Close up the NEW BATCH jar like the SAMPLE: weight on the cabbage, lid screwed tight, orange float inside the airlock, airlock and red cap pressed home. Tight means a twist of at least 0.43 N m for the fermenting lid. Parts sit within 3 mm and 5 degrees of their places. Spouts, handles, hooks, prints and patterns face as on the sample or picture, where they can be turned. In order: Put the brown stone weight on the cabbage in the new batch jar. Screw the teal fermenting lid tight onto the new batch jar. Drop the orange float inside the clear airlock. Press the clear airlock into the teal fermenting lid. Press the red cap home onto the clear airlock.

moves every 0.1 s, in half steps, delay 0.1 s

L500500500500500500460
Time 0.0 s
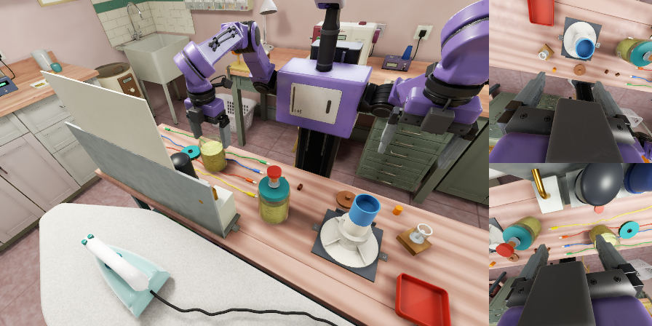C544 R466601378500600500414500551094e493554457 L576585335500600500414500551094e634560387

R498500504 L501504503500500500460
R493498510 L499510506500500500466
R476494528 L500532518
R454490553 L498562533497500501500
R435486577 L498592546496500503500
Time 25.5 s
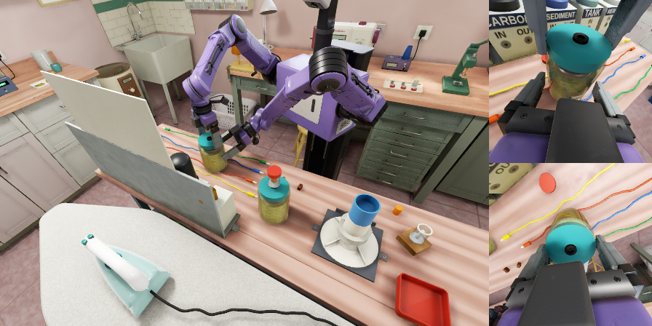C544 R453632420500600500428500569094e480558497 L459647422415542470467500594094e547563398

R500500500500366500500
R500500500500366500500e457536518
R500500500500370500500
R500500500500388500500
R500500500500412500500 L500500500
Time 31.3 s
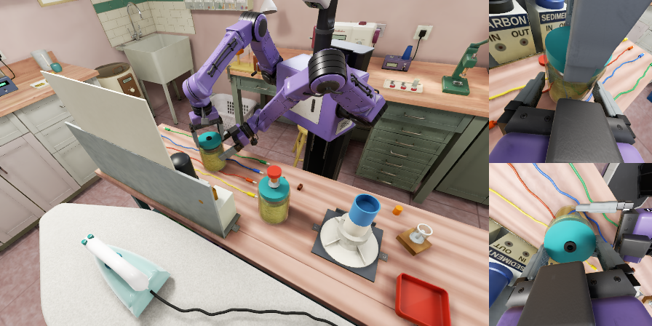C544 R453633420500600499591500541089e500553485 L457648422414542472469501595094e547564398

hold
R500496504502500501510 L512498499
hold
hold
hold
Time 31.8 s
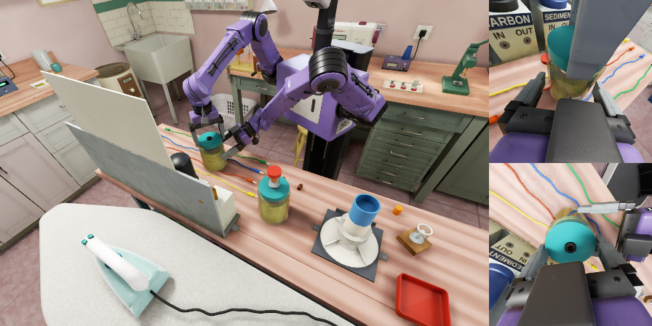C544 R453632420500600500592500540094e501552485 L459647422415542470467500594094e547563398

hold
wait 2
R500502500
R498502499
hold
hold
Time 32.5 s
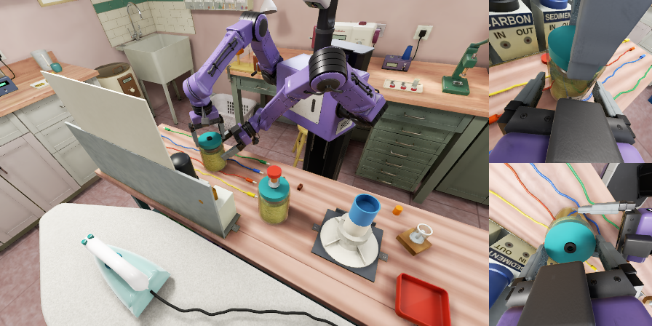C544 R453633420500600500591500541094e500553485 L459647422415542470467500594094e547563398

hold
R500496500 L504500500
R500490500 L512498504
R500474500500498500500 L532492508
R499460497500494500500 L553484510
R497458494502486501500 L575470494503496495500
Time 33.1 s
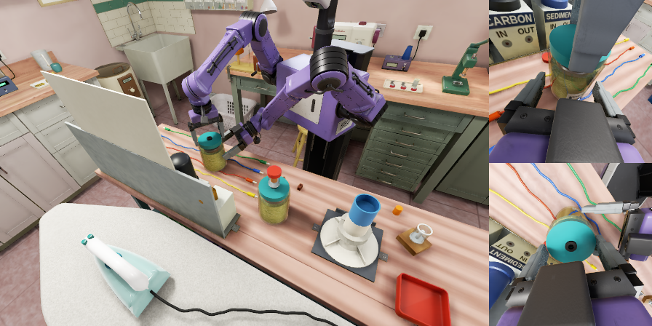C544 R453631420500600500591500541094e500552485 L462647423415542470467500594094e548562398

R493464487502474501500 L587456471506490489500
R490478481504464502500 L593444443507486483500
R485488476505456503500 L596436424508482480500
R483494476505452503500 L599432414509480478500e652456442
R483496476504450505500 L600428412512480477460e659488416
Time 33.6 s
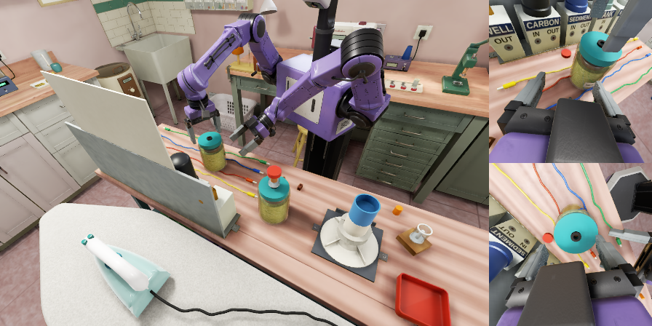C544 R451625417498600502580500559094e498554484 L479637415421551465460500591094e564553393

R483496476504450505500 L601428411512480477460e659528391
R482496475504452505460 L601428411512480477460e653564377
R483496473504452505460 L601430411512480477484e643592383
R483496473503450506465 L602430409514480478500e634604403
R482496475503450506500 L601432411515480476500e621606424
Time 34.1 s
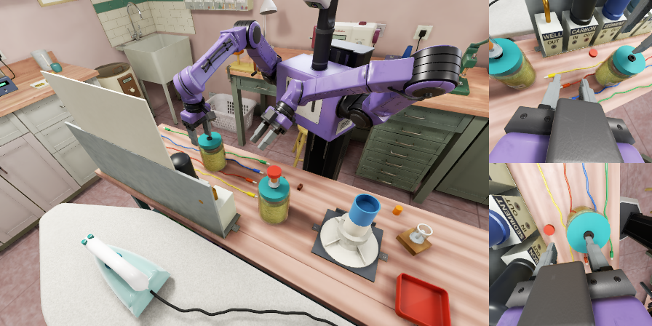C544 R447624412494600504555500583053e494558481 L500622397435565460448499585038e596558373

R483496476502450505500 L604434412515480476500e608608441
R482496475502452505500 L611446413515480476500e596606458
R482498475501452507500 L619462415516480479500e593612470
R481504472501450507500 L626480419516480479500e589612481
R481510472501450507500 L633492423516480479500e583616492
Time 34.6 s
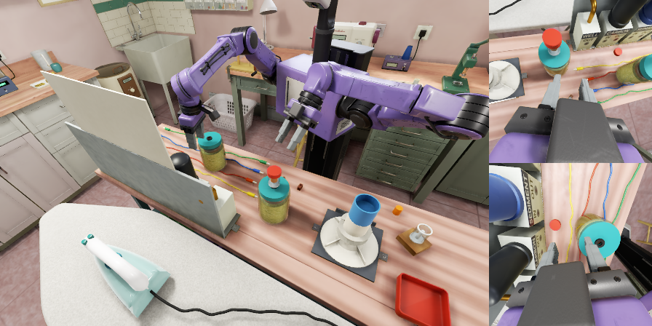C544 R444623406489599503524500597053e491562478 L521611380450577461437499577038e618580360

R482514470501450507500 L636500425517480480500e577616504
R480518469501452507500 L637504427517480480500
R480518469500452509500 L637504427517478480500
R480520469498450508500 L639504428517478480500
R482524470498450508500 L637504427519480481500e553586532
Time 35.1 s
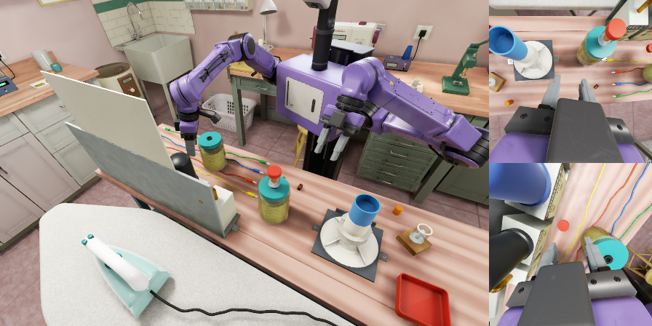C544 R440626400484599499489500599053e488567476 L549611365466587465427499568038e635604361

R484530471498452508500 L635504428518480482500e555566542
R487542477497456505500 L627504433518482482500e563538551
R490550481497458505500 L618502438517482484500e565512557
R491560486498464504500 L613508444517482484500e566498564
R494570490498470504500e478518502 L613522453517480484500e568492574
